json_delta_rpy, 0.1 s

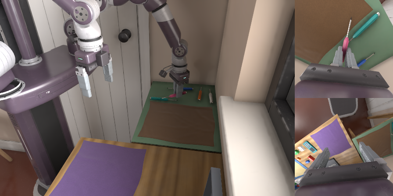R 352 -46 1022, 0 0 -100, 0 100 0, 94. L 467 338 806, 0 1 -100, -78 62 1, 14. Base. Camera 803 -486 1371, -44 71 -55, 86 50 -3

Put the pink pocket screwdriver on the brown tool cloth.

{"right": {"position": {"x": 0.4, "y": 0.1, "z": -0.1}}, "left": {"position": {"x": 8.5, "y": -16.7, "z": 1.3}, "rotation": {"roll": 0.1, "pitch": 0.0, "yaw": 9.7}, "grip": 0.10}}
